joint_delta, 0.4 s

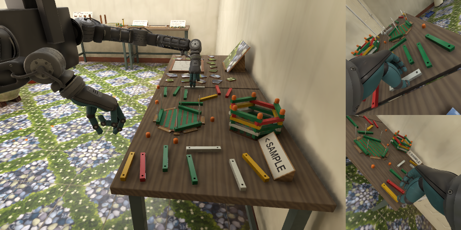R joints 62 68 -55 108 81 -64 3, 550 -292 955, 0 0 -100, 84 55 0, 27, tips 15 26 124, 24 68 125, 6 68 126, -10 40 66. L joints 66 59 -69 57 117 -76 -83, 583 462 833, 0 -1 -100, -31 95 -1, 28, tips 15 -25 125, 24 -68 125, 6 -68 125, -10 -40 67. Torso joints 267. Base. Camera 914 -704 1280, -32 82 -48, 93 36 -1

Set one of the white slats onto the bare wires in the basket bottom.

R500500500499500500500499t500500500i500500500m500500499r500500501 L485490503482501507482499t500500499r500500500 B500500500
